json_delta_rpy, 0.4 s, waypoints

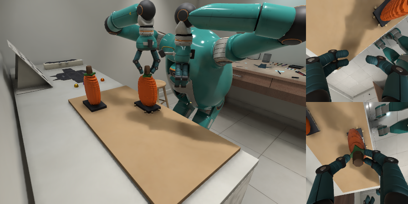R 403 43 1003, 0 0 -100, -97 26 0, 32, tips 0 -25 145, 12 25 147, -12 24 147. L 394 233 984, 1 0 -100, -71 -71 -1, 36, tips 0 28 130, 12 -26 131, -12 -26 131. Base. Camera 853 632 1206, -57 -69 -44, -77 63 1

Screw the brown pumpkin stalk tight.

{"right": {"position": {"x": -1.0, "y": 2.0, "z": 1.2}, "rotation": {"roll": -0.1, "pitch": -0.3, "yaw": 48.4}, "grip": 0.26, "thumb": {"thumb_x": 0.0, "thumb_y": 0.6, "thumb_z": 0.0}, "index": {"index_x": 0.0, "index_y": -0.3, "index_z": 0.0}, "middle": {"middle_x": 0.0, "middle_y": -0.1, "middle_z": 0.0}}, "left": {"position": {"x": -0.2, "y": 0.0, "z": -0.2}, "thumb": {"thumb_x": 0.0, "thumb_y": -0.1, "thumb_z": 0.0}, "index": {"index_x": 0.0, "index_y": 0.1, "index_z": -0.1}, "middle": {"middle_x": 0.0, "middle_y": -0.1, "middle_z": -0.1}}, "base": {"forward": -0.2, "left": -0.1, "turn_left": 0.0}}
